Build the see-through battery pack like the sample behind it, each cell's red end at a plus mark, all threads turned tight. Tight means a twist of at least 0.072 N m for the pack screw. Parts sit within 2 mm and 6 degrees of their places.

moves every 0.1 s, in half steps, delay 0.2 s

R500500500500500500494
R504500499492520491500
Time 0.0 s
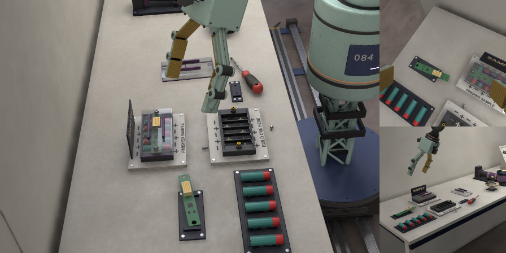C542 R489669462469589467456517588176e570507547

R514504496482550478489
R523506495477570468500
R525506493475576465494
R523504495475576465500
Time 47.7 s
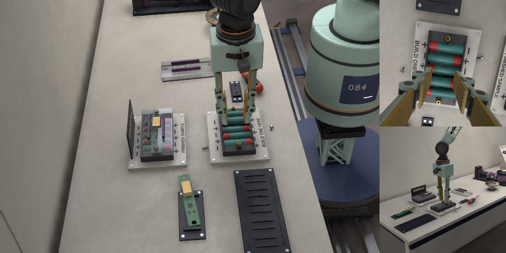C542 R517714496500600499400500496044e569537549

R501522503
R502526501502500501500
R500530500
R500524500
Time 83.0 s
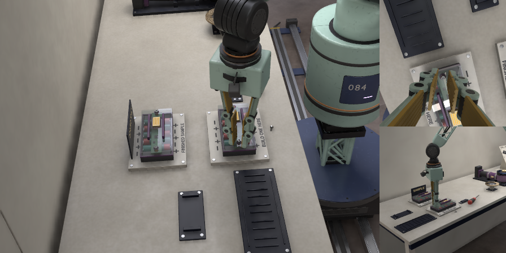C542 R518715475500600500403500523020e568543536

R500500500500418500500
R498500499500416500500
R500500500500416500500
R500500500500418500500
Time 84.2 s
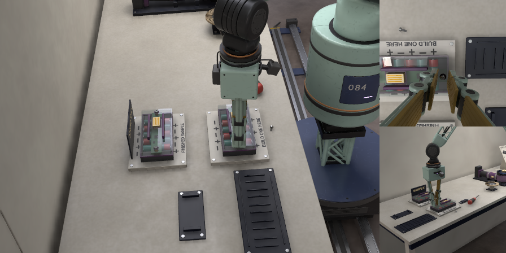C542 R518715475500600500505500400020e568543536

R500500500500418500500
R500500500500416500500
R500500500500416500500
R500500500500418500500
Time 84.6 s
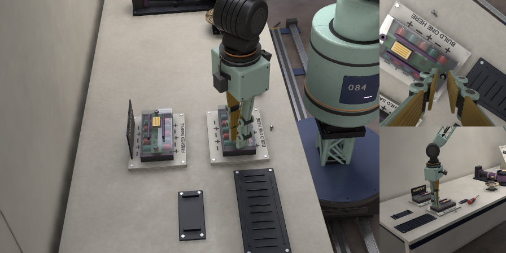C542 R518715475500600500561500421020e568542536

R500500500500418500500
R500500500500418500500
R500500500500418500500
R500500500500418500500
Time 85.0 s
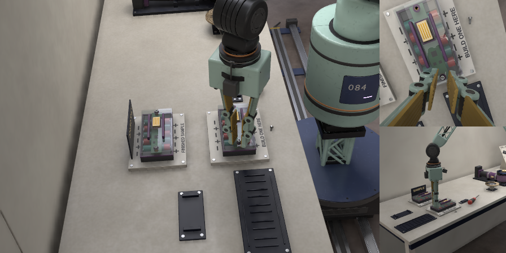C542 R518715475500600500593500464020e568542536

R500500500500416500500
R500500500500416500500
R500500500500418500500
R500500500500418500500
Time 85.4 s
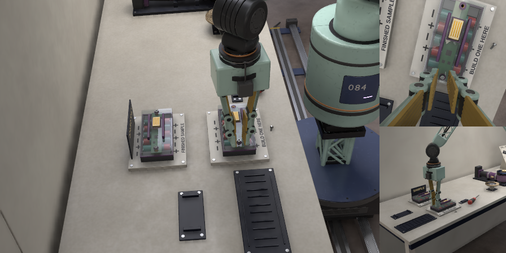C542 R518715475500600500595500532020e568543536

R498500499500418500500
R500500500500418500500
R500500500500418500500
R500500500500418500500
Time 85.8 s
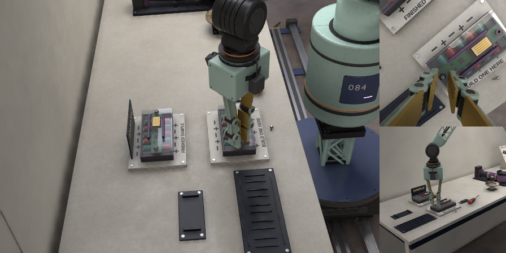C542 R518715475500600500559500581020e568543536

R500500500500416500500
R500500500500416500500
R500500500500418500500
R500502500500418500500
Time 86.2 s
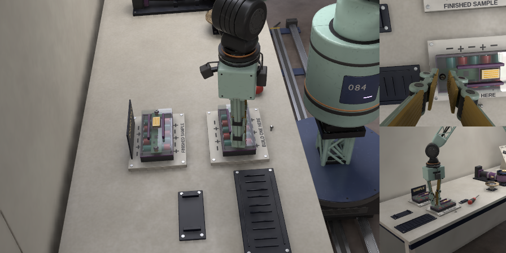C542 R518715475500600500501500600020e568543536

R500502500500418500500
R500502500500426500500
R500500500500454500500
R500500500500484500480
